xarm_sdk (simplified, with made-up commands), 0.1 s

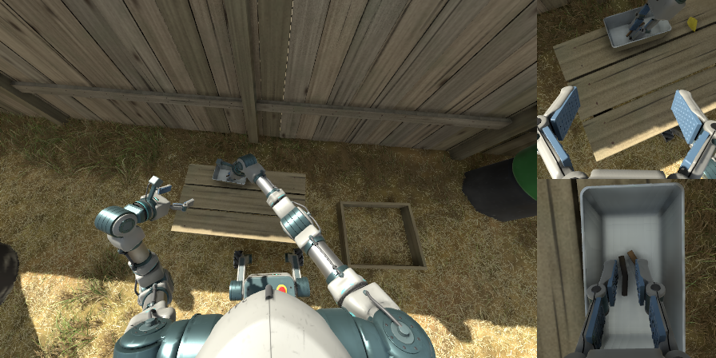R 641 183 31, 10 50 -86, 98 -20 -1, 19. L 485 315 250, 54 -34 -77, -54 -84 0, 96. Base. Camera 289 1 892, 36 -2 -93, -4 -100 0
right.set_servo_cartesian([641.1, 182.8, 31.0, -179.7, -30.4, 78.3])
right.set_gripper_position(173)
left.set_servo_cartesian([485.2, 314.8, 249.6, 180.0, -39.6, -32.5])
left.set_gripper_position(850)
base.move(0.0, 0.0, 0.0)

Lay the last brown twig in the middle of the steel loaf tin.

right.set_servo_cartesian([640.7, 182.8, 64.3, -179.9, -30.7, 78.7])
left.set_servo_cartesian([485.3, 314.7, 249.8, 180.0, -39.6, -32.5])
base.move(0.0, 0.1, 0.0)
